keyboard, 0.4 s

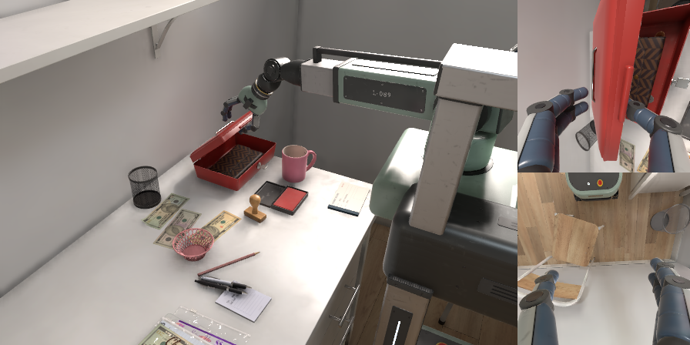R 804 495 1272, 0 100 0, -87 0 49, 126, tips 0 -75 146, 12 74 147, -12 74 147. L -73 640 1221, -51 81 29, 71 58 -40, 44, tips 0 31 145, 12 -30 146, -12 -30 146. Camera 815, 0 56 83, 100 0 0

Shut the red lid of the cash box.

L> d30 f58 s16 i1 j3 z22 thumb 0 11 0 index 0 -8 0 middle 0 -8 0
